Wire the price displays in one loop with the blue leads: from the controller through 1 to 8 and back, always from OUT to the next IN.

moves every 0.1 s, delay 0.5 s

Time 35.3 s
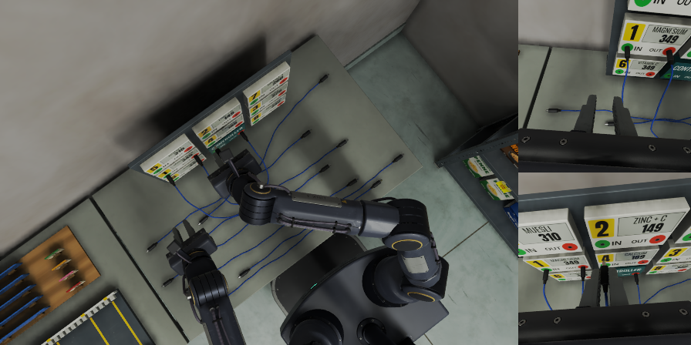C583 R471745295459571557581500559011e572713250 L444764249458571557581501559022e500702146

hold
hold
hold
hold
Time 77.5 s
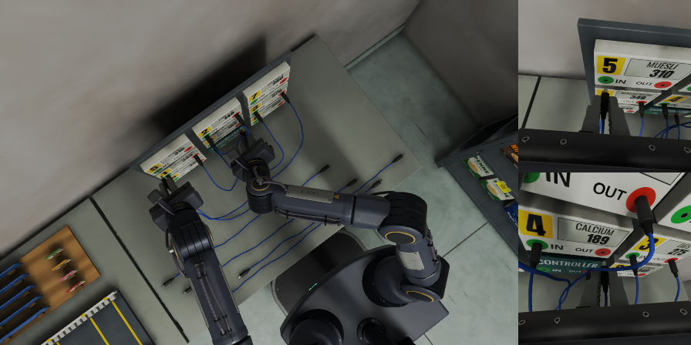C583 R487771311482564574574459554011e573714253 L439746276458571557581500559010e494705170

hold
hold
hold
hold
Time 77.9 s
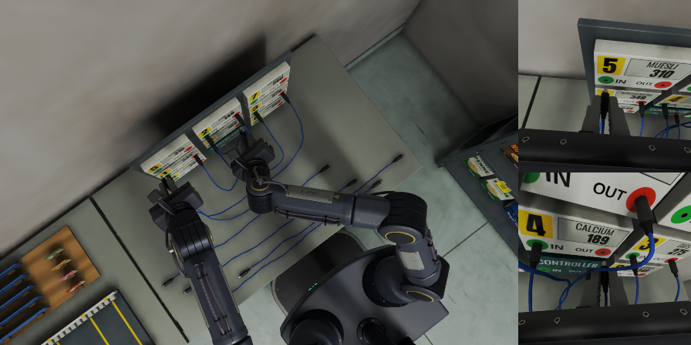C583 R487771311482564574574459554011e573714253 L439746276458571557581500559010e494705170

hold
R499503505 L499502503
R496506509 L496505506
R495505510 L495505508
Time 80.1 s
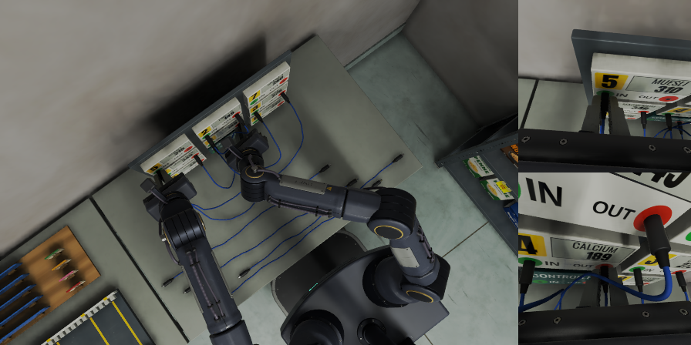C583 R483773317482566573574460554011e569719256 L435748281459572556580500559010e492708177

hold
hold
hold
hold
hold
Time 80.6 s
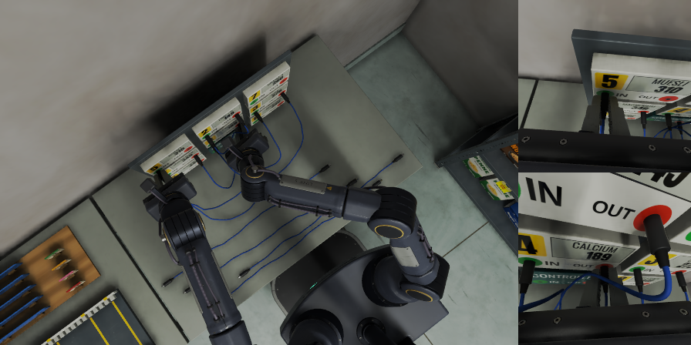C583 R483773317482565573574460554011e569718256 L435748281459572556581500559010e492707176

R501499499 L502499499
R503495494 L504495495
R507490487500501501500 L508489489501500501500
R515483477500503502500 L514485477501497501500
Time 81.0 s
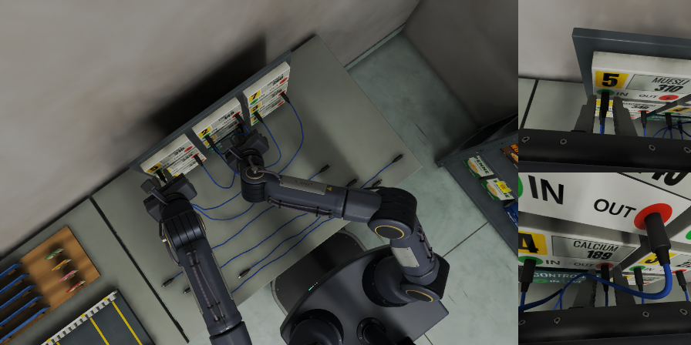C583 R484773317482565573574460554022e569718256 L435748280459572556580500559022e492707176

R523480470499507503500 L518485466501493501500
R532481468498512505500e521483488 L519491458501488501500
R537488473497516507500 L515500457500485501500
R538493479497518507500 L509508459500483500500
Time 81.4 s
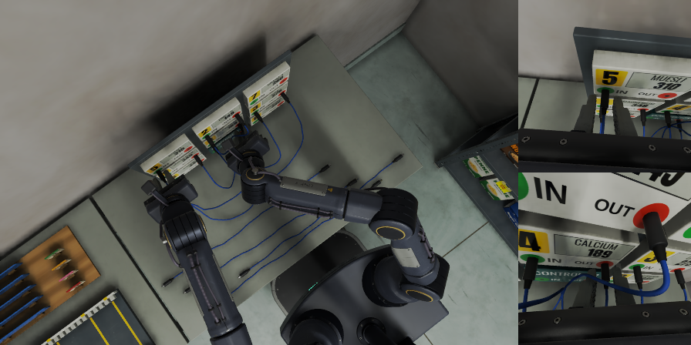C583 R484772315482565573574460554022e570718255 L436747279459572556580500559022e492707175

R536497483497519507500 L505511461500482500500
R533501487498519506500 L500515463500481500500
R532505490499519505500 L497517466500481500500
R528509494500519505500 L493519470500481499500
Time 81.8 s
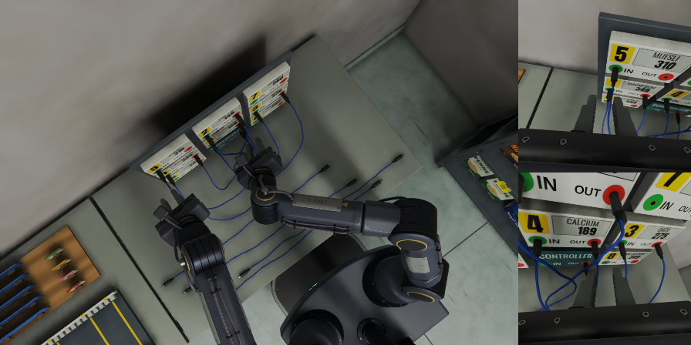C583 R494765303487566574582465545022e577711250 L442743265451570552573500569022e498702163

R527510496501519505500 L491520471500481499500
R526512498501519505500 L490522472499481500500
R525512498501519504500 L489522473499482500500
R525513498501519504500 L489523472500481500500
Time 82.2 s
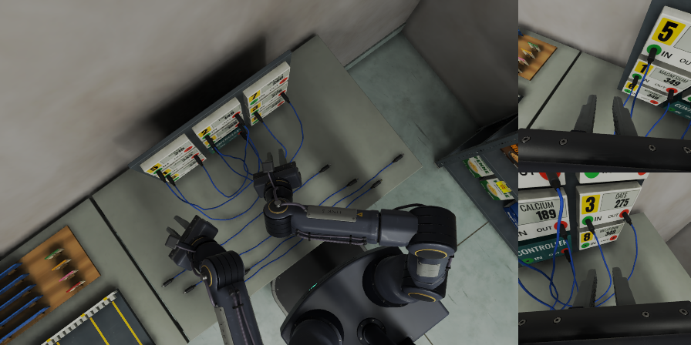C583 R509764297500567574594475522022e584706246 L444748249439570537552500585022e502700153

R525513498501519504500 L488523472500481500500
R525512498501519505500 L489522473500482500500
R525512498501519505500 L489522473500482500500
R526512499501519504500 L489522473500482500500
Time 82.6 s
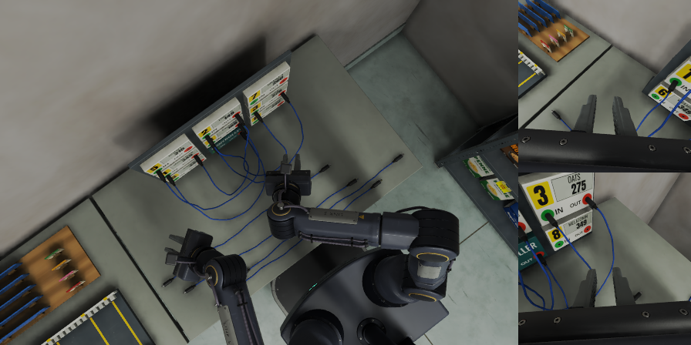C583 R520769296515567572598482496022e585705245 L439757237432571519527500596022e503700152

R526513499501519504500 L489523472500481500500
R525513498501519505500 L489523473500481500500
R524515498501519505500 L489524474500482500500
R523521498501520504500 L490530475500482500500
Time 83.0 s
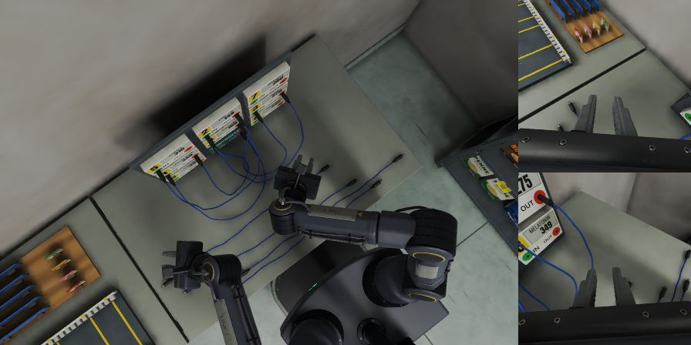C583 R530775295530568567594489469022e584706245 L434767226429571501501500600022e502700155

R520528498500519503500 L491535478500482500500e487509526
R514536498500516503500 L494541484500483500500
R509539499501514502500e482514514 L497543490500486500500
R505532499500509501500 L499534496500491500500
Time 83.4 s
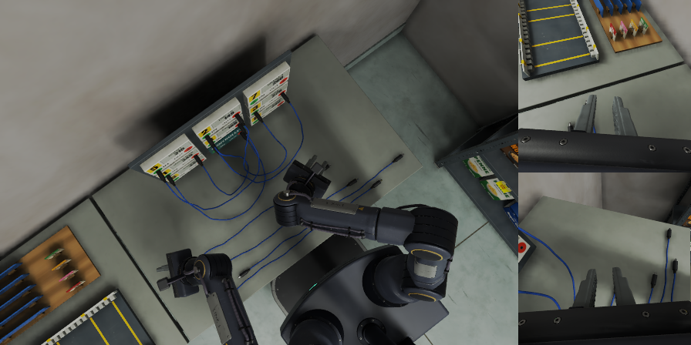C583 R540780294543569558582496444022e584706245 L429777214432571482474500597022e501701161

R502523500500505500500 L500523498500495500500
R501511499500502500500 L501510499
hold
L502498500500500500500
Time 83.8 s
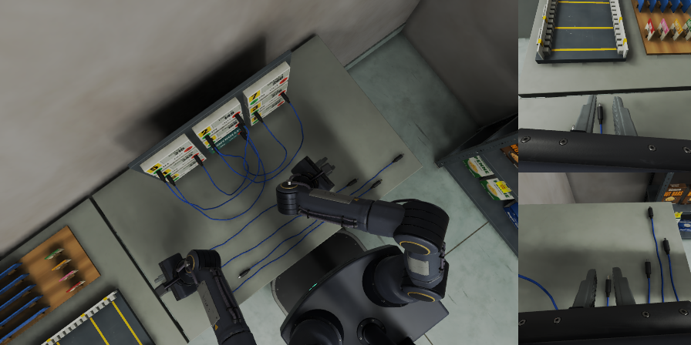C583 R547793294554571546565499424022e580709248 L425793206438571465450500587022e496704172

hold
L501499500
R501500500 L500501499
R501507499 L500507499500499500500
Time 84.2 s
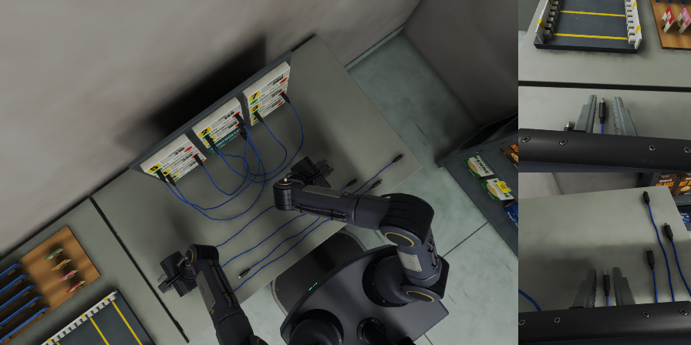C583 R548802294557571542560500420022e575713252 L425802206441571461445500583022e493708180

R501515499 L501515499
R501520499 L501520499500499500500
R501520499 L501520499
R501517499 L501517499
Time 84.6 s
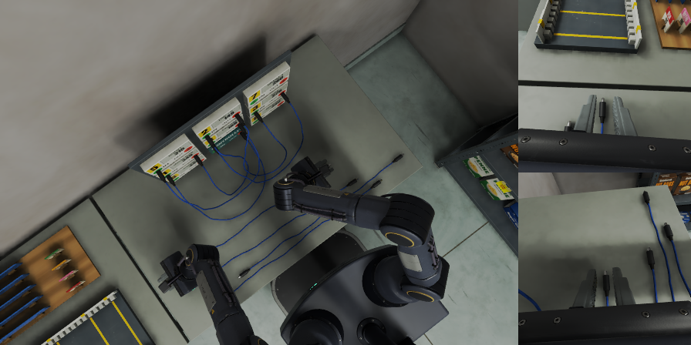C583 R548802294557571542560500420022e575713252 L425802206441571461445500583022e493708180

R501514499 L501513499
R501507500 L501507499
hold
hold
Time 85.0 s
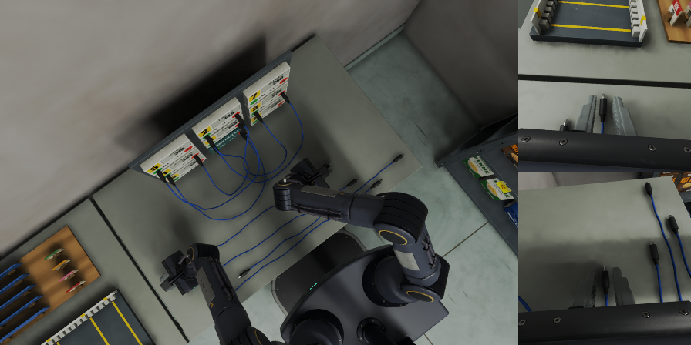C583 R548808294557571542560500420022e572715253 L425808206442571460443500583022e492710184

R500500499500500501478 L501499500500500500478
hold
hold
hold
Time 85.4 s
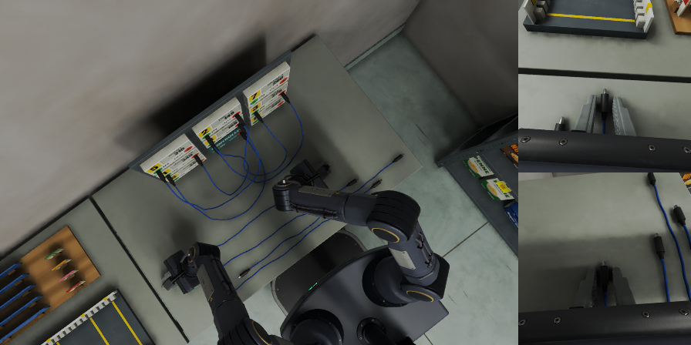C583 R548813294557571542560500420022e569717254 L425813205442571460443500582022e490712188

hold
hold
hold
hold
hold
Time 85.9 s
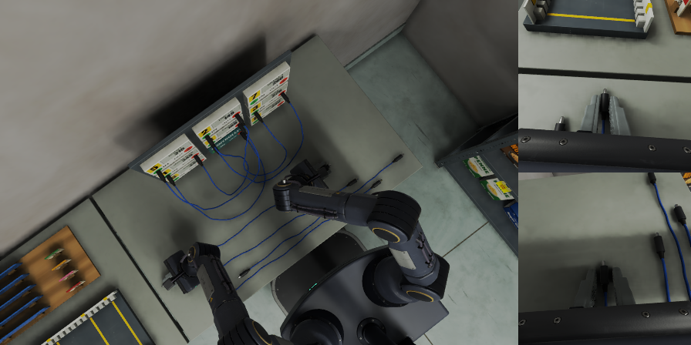C583 R548813294556571542560500420019e569717254 L425813205442571460443500582011e490712188

hold
R501500500
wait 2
R501493500500498500500 L502492500501502500500
R500484499501495500500 L503484501500504500500
R497470498501491500500 L504474503500508500500
R494460497500488499500 L505469505499511500500
R491453497500486499500 L507471509498514500500
R487449498501485500500 L508476513497515500500
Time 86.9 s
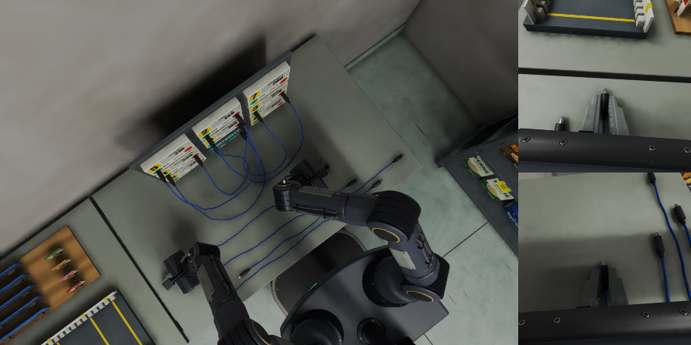C583 R547813294556571542560500420011e569717254 L425813205442571460443500582011e490712188

R484449498500484500500 L509483516496516500500
R482449499500484500500 L509486517495516500500
R482450498500484500500e520491494 L509488518495516500500
R482450498501483499500 L509489518495516500500
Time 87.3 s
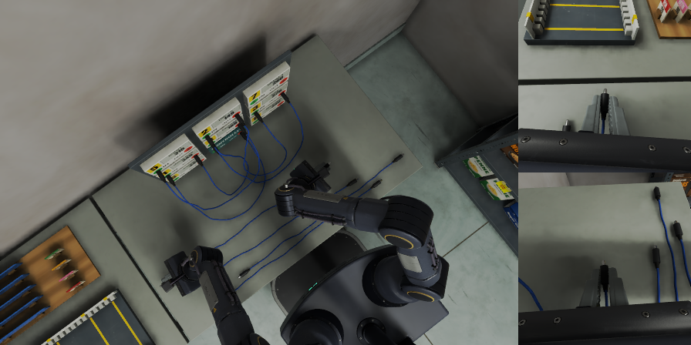C583 R546802293551571549569500427011e575712250 L426804207438571466452500588011e494708180

R481451499501482500500 L510489519495517499500
R479454498500482500500 L510490521495518500500
R479459499500482500500 L510491522495518500500
R478464499500482500500 L510492523495518501500
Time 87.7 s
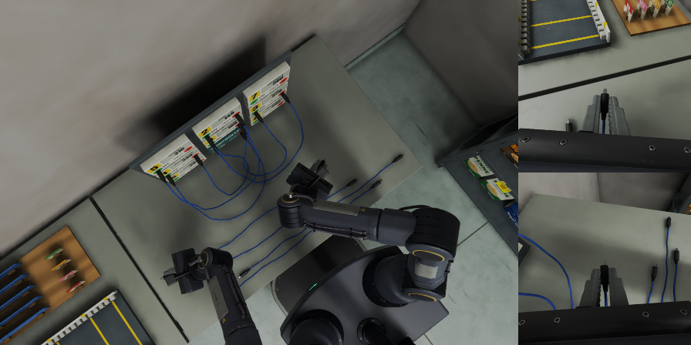C583 R539781293539571559583500445011e586705245 L429796213432569477474506596011e497704174

R477470499500482500500 L510493524495518501500
R477475498501481500500 L510495524495518501500
R477482499501481500500 L509497525495518501500
R476487499500481500500 L509498526495518502500
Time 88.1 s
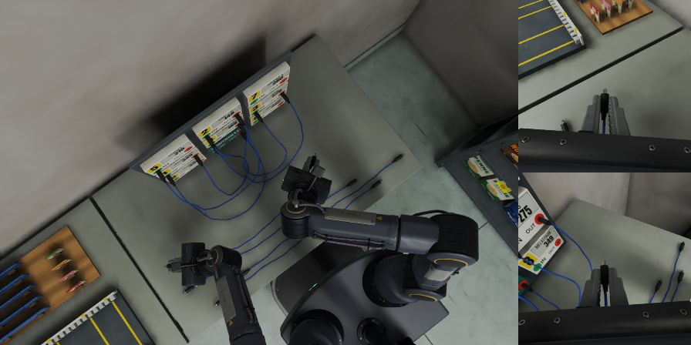C583 R531761292523571567595500468011e593702242 L433792222428569490498513599011e499703171

R476493499500482501500 L509499526495518503500
R476497499500482501500 L509500527495518503500
R476499499500482500500 L509500527496517503500
R475501499500482500500 L509501528496518503500
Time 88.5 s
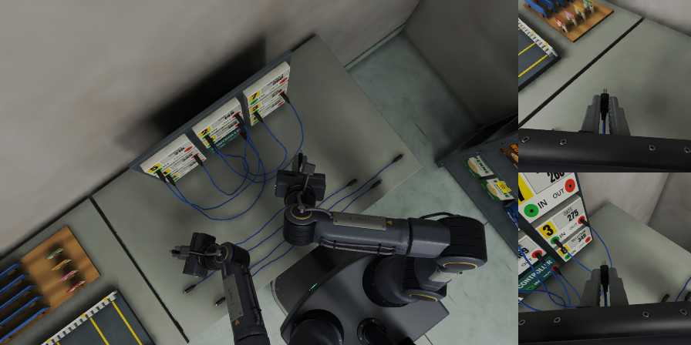C583 R521748292505571571600499494011e596701241 L437789232426568503524521595011e500702170

R475502499500482500500 L508503531496518502500
R478501499500482500500 L506504533495517502500
R482501499500484501500 L502506536496515503500
R488501499500488501500 L498507536497512503500
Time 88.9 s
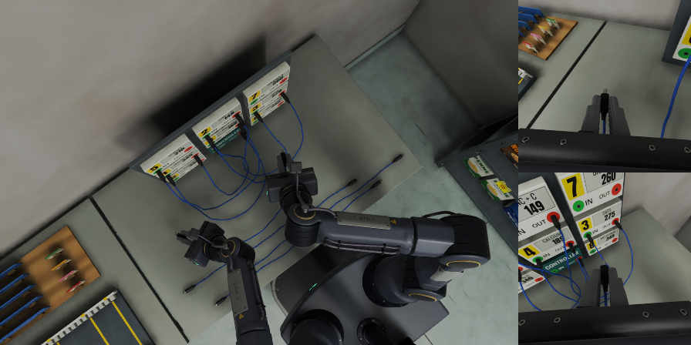C583 R510745291485570570598500521011e597701242 L440789243427566518547529583011e500703172

R493500499500492500500 L495509535498509502500
R496499499500494500500 L493509532499506501500
R499499499500496500500 L494507525500504501500
R501500499500498500500 L496505518
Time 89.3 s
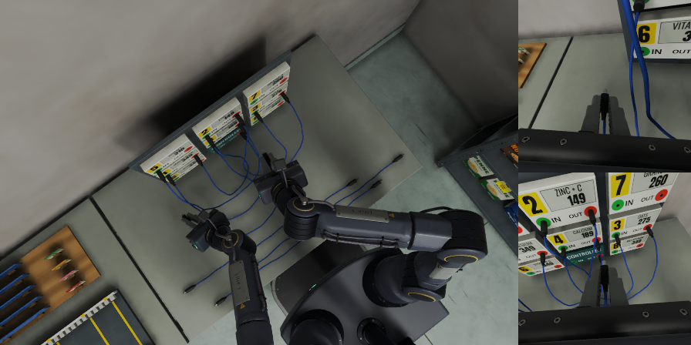C583 R500745291468571563589499546011e596702244 L443791256431565532565536567011e499704177

R501499499500499500500 L498502509
hold
hold
hold
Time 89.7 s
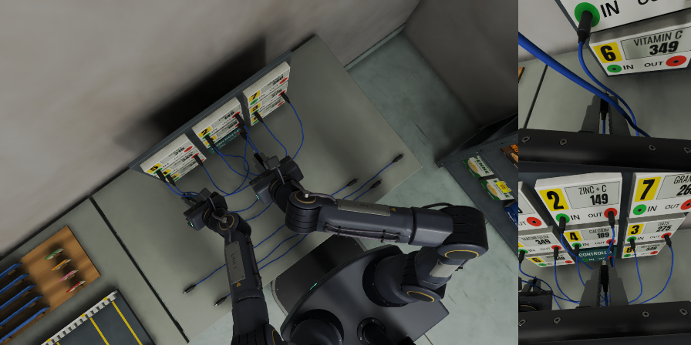C583 R495746291459570558582499558011e597703246 L441795271434565539572541556011e497709188

hold
L496503502
L492506505
L492505506
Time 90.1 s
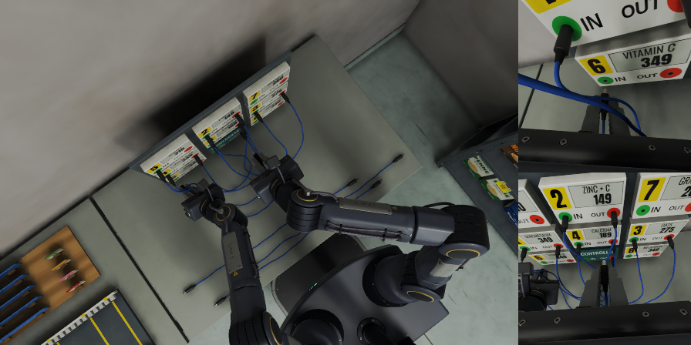C583 R495746291458571557580499560011e598703246 L440796276434564540573541555011e496712192

L494502506
L496499506
L495499507
L494499509
L492499510
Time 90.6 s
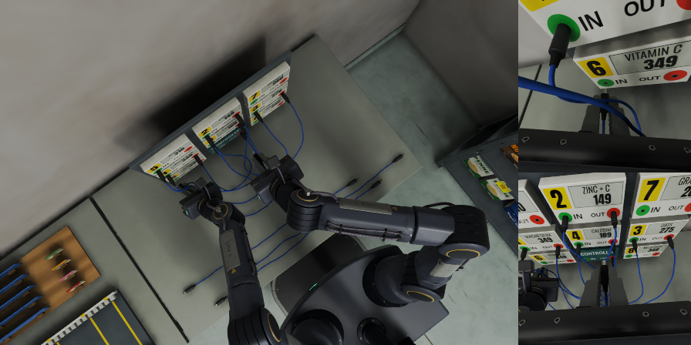C583 R495746291458571557580499559011e598703246 L437798278434564540573541555011e495713194

L492499509
L494499507
L496499506501501501500
hold
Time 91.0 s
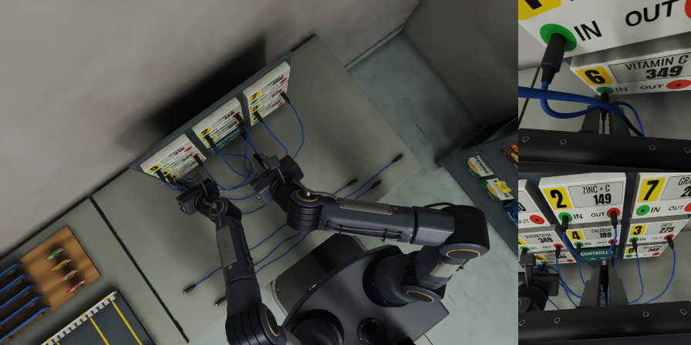C583 R496746291458571557580499559011e598703246 L435798280435564539573541555011e494715196

hold
L499499501501501500500
L501499498500500500500
L502499497
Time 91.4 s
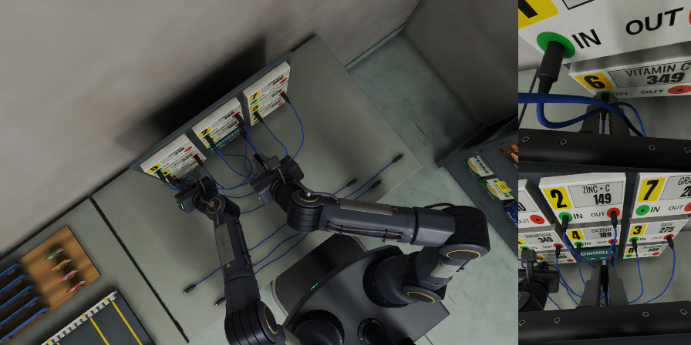C583 R496746291458571557580499559011e597703246 L435798281435565539573541555011e493716197

hold
hold
hold
hold
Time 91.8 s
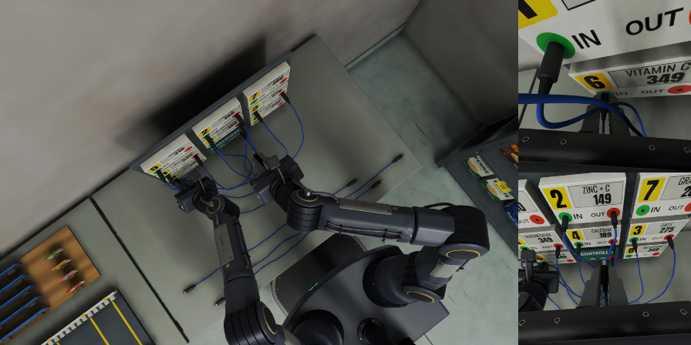C583 R495746291458571557580499559011e597703246 L435798281435565539574541554011e492716197

L502499498500500500511
hold
hold
hold
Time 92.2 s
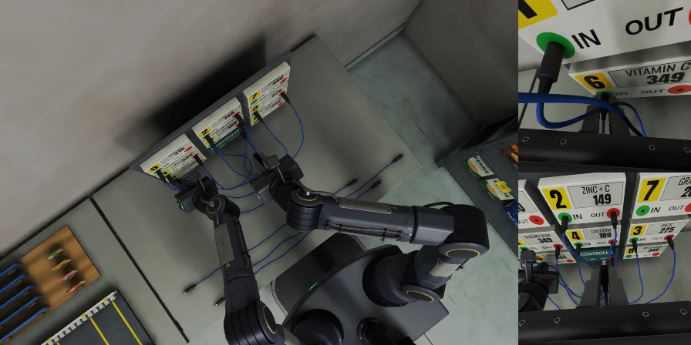C583 R495746291458571557580499559011e598703246 L435798281435565539573541554011e493716197

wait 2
L502499499
L505495496
L510491491
R499497496 L515485482502500499500
